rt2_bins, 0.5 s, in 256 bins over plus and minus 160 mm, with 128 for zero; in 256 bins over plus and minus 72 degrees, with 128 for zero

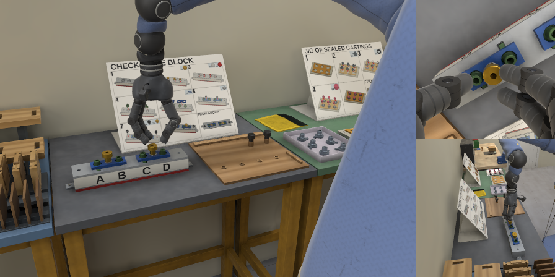R 731 -4 115, 1 -1 -100, 85 52 0, 28, tips 0 -26 176, 15 25 178, -15 25 179. Camera -52 579 520, 65 -65 -39, -71 -70 0

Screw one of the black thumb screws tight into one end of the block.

0 109 57 130 128 129 192 208 128 128 128 128 128 128 128 128 128
